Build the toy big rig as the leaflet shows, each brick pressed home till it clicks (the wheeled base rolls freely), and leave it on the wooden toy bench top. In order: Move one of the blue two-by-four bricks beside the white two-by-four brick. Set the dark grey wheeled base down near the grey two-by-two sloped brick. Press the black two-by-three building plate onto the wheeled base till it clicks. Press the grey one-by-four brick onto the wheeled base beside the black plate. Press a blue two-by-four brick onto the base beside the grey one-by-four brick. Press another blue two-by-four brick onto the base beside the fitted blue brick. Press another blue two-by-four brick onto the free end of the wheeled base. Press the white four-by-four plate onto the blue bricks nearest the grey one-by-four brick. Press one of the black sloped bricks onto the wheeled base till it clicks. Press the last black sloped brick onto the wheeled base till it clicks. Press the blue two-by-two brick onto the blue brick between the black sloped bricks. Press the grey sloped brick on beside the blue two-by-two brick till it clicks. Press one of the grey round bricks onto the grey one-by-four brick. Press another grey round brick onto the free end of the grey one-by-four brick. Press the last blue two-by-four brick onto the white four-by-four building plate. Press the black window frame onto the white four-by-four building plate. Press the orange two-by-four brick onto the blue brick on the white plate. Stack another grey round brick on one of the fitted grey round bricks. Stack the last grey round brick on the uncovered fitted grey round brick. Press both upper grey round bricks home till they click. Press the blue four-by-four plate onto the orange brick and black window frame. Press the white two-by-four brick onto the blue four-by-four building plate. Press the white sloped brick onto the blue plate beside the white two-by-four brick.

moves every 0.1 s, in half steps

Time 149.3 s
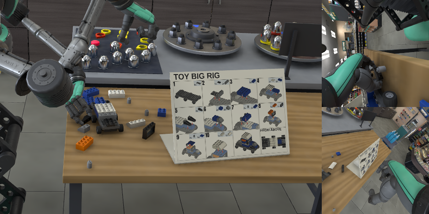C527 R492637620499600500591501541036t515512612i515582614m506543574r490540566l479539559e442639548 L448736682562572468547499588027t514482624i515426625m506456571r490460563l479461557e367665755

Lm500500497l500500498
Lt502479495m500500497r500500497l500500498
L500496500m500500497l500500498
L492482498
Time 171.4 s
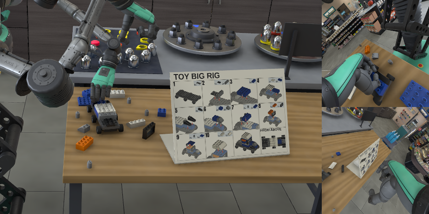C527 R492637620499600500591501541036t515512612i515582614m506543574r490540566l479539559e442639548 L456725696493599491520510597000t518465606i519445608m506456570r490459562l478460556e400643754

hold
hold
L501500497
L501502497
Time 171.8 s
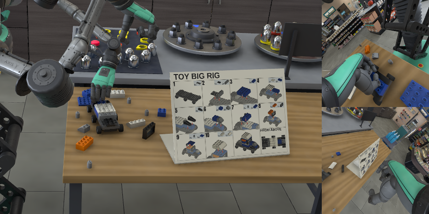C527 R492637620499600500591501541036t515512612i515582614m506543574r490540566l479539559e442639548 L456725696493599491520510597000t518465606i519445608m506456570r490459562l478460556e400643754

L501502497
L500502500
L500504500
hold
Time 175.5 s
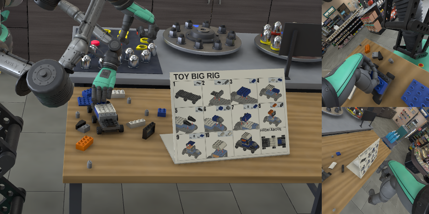C527 R492637620499600500591501541036t515512612i515582614m506543574r490540566l479539559e442639548 L457727695493599491520510597000t517460606i519449608m506457570r490459562l478460556e401644753

hold
Lt501500500i500500499
L500498500t500503500i499496500m500500502r500500502l500500502
Lt500507501i499491500
Lt500507502m500500502
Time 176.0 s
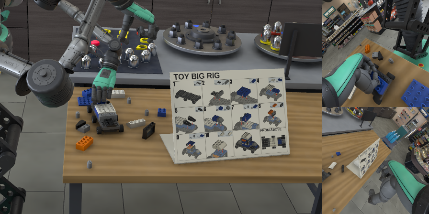C527 R492637620499600500591501541036t515512612i515582614m506543574r490540566l479539559e442639548 L457726695493599491520510597000t518462606i519445607m506457571r490460563l478460557e401644753

Lt500505501i499494500m500500502r500500502l500500502
Lt500504501m500500502
Lt499503500r500500502
Lt499503500l501501501
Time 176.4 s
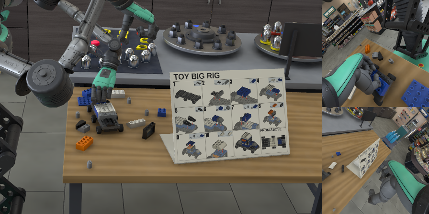C527 R492637619499600500591500541036t515512612i515582614m506543574r490540566l479539559e442639548 L457726695493599491520510598004t519466606i518439607m506457574r490460565l478460559e401644753

Lt499504500i500498500
L500494500t498511501i499492500
L500486500500498500500t497516501i498486500
L500482500500492500500t497517502i498484501
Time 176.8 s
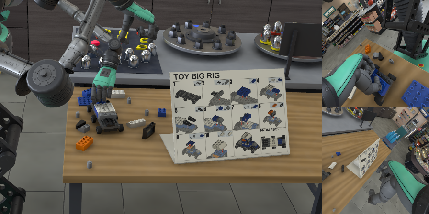C527 R492637620499600500591501541036t515512612i515582614m506543574r490540566l479539559e442639548 L457725695493599491519510598017t517476607i517432608m506457574r490460566l479461560e401644753

L499482498502484499500t497515508i498486507
L499482498503478498500t499509508
L499484496502476496500i499494507
L499484496501476497500
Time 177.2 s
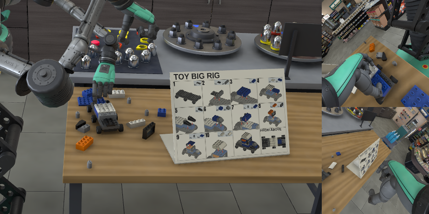C527 R492637620499600500591501541036t515512612i515582614m506543574r490540566l479539559e442639548 L457721695496600492506508600038t515490614i515418615m506457574r490460566l479461560e396642756

L499484496502476499500
L499484496502474499500
L501486494502474499500
L501488494501476497500
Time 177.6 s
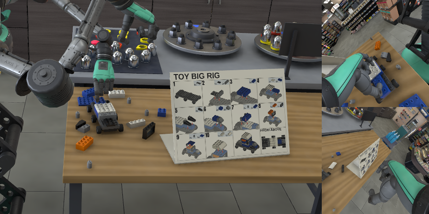C527 R492637620499600500591501541036t515512612i515582614m506543574r490540566l479539559e442639548 L457718694498600493487507599039t515490615i515416617m506457574r490460566l479461560e392640759

L501490494502476496500
L499492496503476498500
L498492494502476499500
L499494496501476497500e487486506
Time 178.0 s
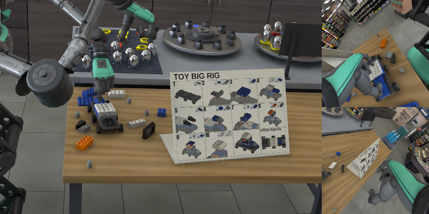C527 R492637620499600500591501541036t515512612i515582614m506543574r490540566l479539559e442639548 L457717693501600494470506595039t515490615i515416617m506457574r490460566l479461560e388638760

L499496496502476496500
L501498497503480498500
L499500498502486499500
hold
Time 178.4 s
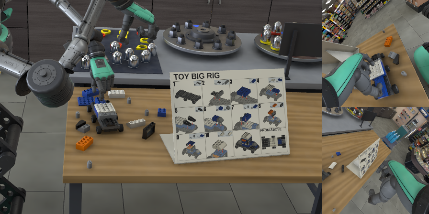C527 R492637619499600500591501541036t515512612i515582614m506543574r490540566l479539559e442639548 L458716693503600496457505590039t515490615i515416617m506457574r490460566l479461560e386636761

L500500500500498500500
hold
L500500500
hold
L493496490500498500500
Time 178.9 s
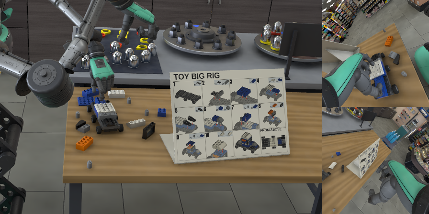C527 R492637620499600500591501541036t515512612i515582614m506543574r490540566l479539559e442639548 L458716693503600496456505590039t515490615i515416617m506457574r490460566l479461560e386636761

L486488478501498502500
L473488456503496501500
L461492435504496502500
L452500421504494502500
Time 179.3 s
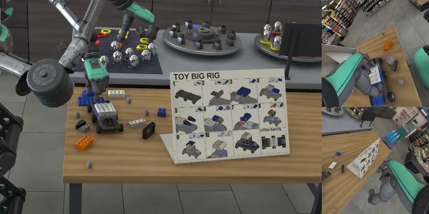C527 R492637620499600500591501541036t515512612i515582614m506543574r490540566l479539559e442639548 L452715684502600498454503589039t515490615i515416617m506457574r490460566l479461560e387635761

L452510421504494502500
L462516436502496503500
L474518457502496503500
L486514478
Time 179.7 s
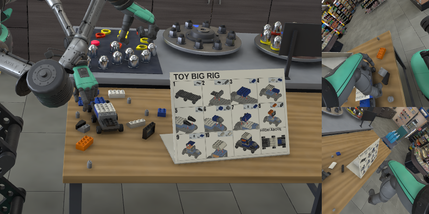C527 R492637619499600500591501541036t515512612i515582614m506543574r490540566l479539559e442639548 L444718671500600500451500587039t515490615i515416617m506457574r490460566l479461560e392638759

hold
hold
hold
Lt500501501i500499500
Lt501503504i500496504
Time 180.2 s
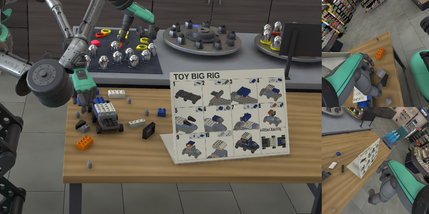C527 R492637620499600500591500541036t515512612i515582614m506543574r490540566l479539559e442639548 L444718670500600500451500587040t515491615i515416617m506457574r490460566l479461560e393639758

Lt504510507i500488507
Lt498516508i500483507
Lt497517504i501487504
Lt499512501
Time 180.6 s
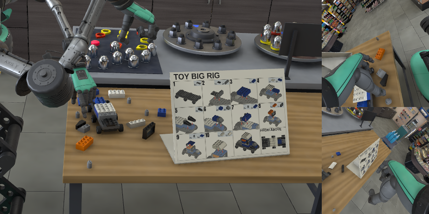C527 R492637620499600500591501541036t515512612i515582614m506543574r490540566l479539559e442639548 L444718670500600500451500587066t514508624i515397624m506457574r490460566l479461560e393639758

Lt501506499i501496499
Li500497499
hold
hold
hold
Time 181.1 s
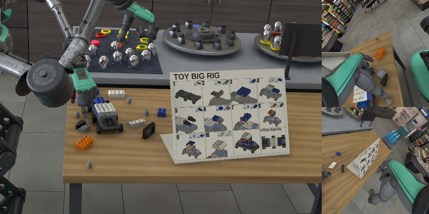C527 R492637620499600500591501541036t515512612i515582614m506543574r490540566l479539559e442639548 L444718670500600500451500587072t515512623i515394623m506457574r490460566l479461560e393639758

L498498501498506497500t500496501i500504501
L495498503496512493500t500488501i500513502
L493500507492520488500t500483501i500518502
L489502509490526485500t500486501i500515501
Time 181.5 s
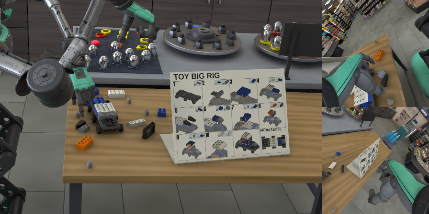C527 R492637619499600500591501541036t515512612i515582614m506543574r490540566l479539559e442639548 L443718671506600496460506592051t516499624i515409626m506457574r490460566l479461560e391638759

L489504512489528481500t500488500i500512500
L489506512490530478500t500495500i500503500r500500499l500500499
L491508511493532478500t500495500i500503500m500500498r500500498l500500498
L491510511493532478500t500497500i500502500m500500501r499500500l500500499
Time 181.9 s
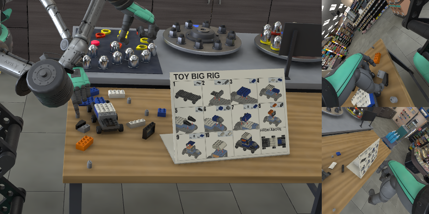C527 R492637620499600500591500541036t515512612i515582614m506543574r490540566l479539559e442639548 L441720673519597487483516597040t515491624i515416626m506457573r490460565l479461559e385638761

L489510509494532477500t500497500i500504500m500499500r499500500
L489510509495530474500t500499500i500501500m500500501r500500501l500500501
L491512508495530474500t500498500i500503500
L493512507497530473500t499500500i500499500
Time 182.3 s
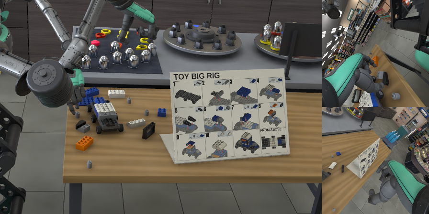C527 R492637620499600500591501541036t515512612i515582614m506543574r490540566l479539559e442639548 L440722674532592479507520598036t515488624i515419626m506457574r490460566l479461559e381640762

L493512507497530473500
L493514507499530474500
L493514507501528473500
L494514506500528471500
